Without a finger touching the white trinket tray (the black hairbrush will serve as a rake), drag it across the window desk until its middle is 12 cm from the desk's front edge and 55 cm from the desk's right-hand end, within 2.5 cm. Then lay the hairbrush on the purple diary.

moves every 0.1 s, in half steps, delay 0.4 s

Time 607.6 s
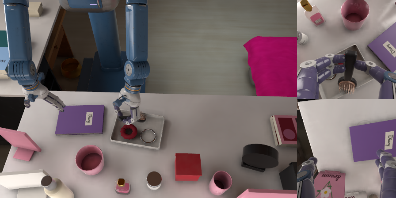C557 R384728389499600500600501493126t500425646i512574647m488574647e380621460 L469725372475589462423506564016t500523630i512491631m488491631e484617457

L495502555
L496502531
L497502516
hold
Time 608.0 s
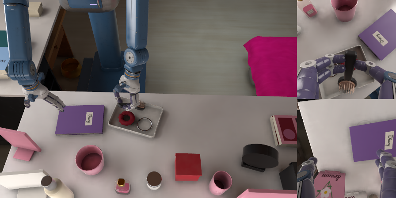C557 R384728389499600500600501493126t500425646i512574647m488574647e380621460 L468725388475589462424506564016t500523630i512491631m488490631e486608464

hold
R485490508 L498482504
R463482513 L496460498499498502500
R444474515 L489444495504488506500
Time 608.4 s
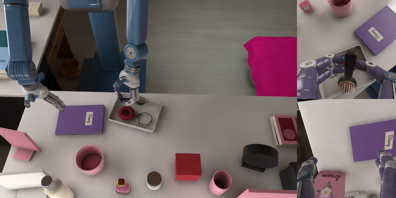C557 R384728389499600500600501493126t500425646i512574647m488574647e380621460 L468725393475589463424506564016t500523630i512491631m488490631e486606466

R438472517 L480448495512476512500
R446476514 L475476497521462517500
R461482512 L473508500527450522500
R481490506 L471526504529444523500
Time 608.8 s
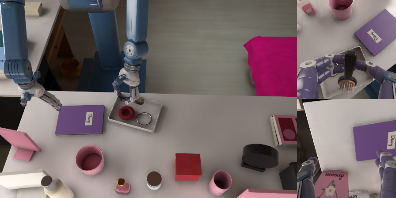C557 R377725390499600500600501493126t500425646i512574647m488574647e376618461 L467718392475589463421503562016t500523630i512491631m488491632e486602470

L471526504529444523500
L469526505529444523500
L469524505530444521500
L469526505531442519500
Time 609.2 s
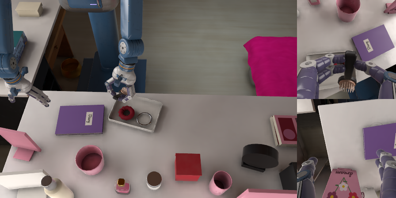C557 R368721392499600500600501493126t500425646i512574647m488574647e370615462 L462717391473591469408486537016t500523630i512491631m488491632e482602469

L471526504531444518500
L469526505531442518500
L469526505532442516500
L469526505533444514500
